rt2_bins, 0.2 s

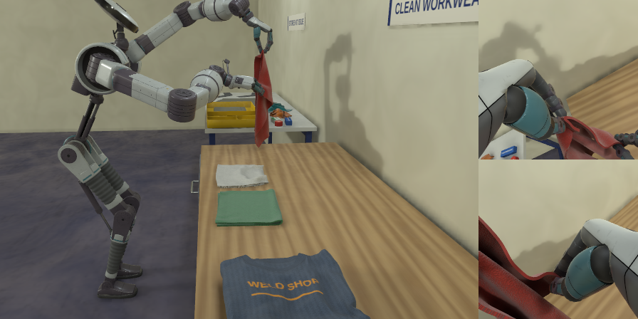R 821 -50 1136, 72 47 -51, 59 -81 8, 0, tips 20 46 154, 26 64 155, 6 60 154. L 841 17 1342, 3 1 -100, -100 -3 -3, 0, tips 18 -49 154, 30 -68 155, 6 -67 156. Base. Camera 544 -2194 1417, 7 95 -29, 100 -8 0

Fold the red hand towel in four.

0 123 121 135 115 132 136 254 128 128 128 128 128 128 128 128 128 123 130 128 127 127 109 255 128 128 128 128 128 128 128 128 128 128 128 128
